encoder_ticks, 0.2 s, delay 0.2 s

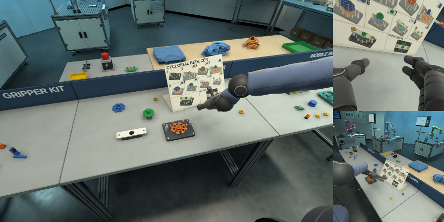R joints 104 64 -130 124 -39 -56 -149, 769 -430 132, 74 -20 -64, 3 -94 33, 86, tips 0 -60 177, 15 48 178, -15 48 178. Torso joints 789. Base. Head -13 44. Camera 135 -28 748, 70 -16 -70, -23 -97 0
3235,2773,573,3463,1603,1414,354,86,0,-60,177,15,48,178,-15,48,178,789,0,0,2048,1899,2549

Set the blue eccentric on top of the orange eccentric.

3181,2835,568,3364,1798,1418,295,54,0,-44,177,15,29,178,-15,29,178,789,0,0,2048,1899,2549
